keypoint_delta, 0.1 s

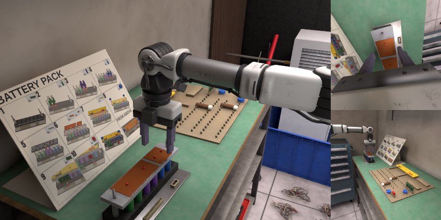R -19 446 687, 0 100 0, 87 0 -50, 62. Base. Camera 557, 0 45 89, 100 0 0

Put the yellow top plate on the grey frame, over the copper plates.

R499479522504501504502501500
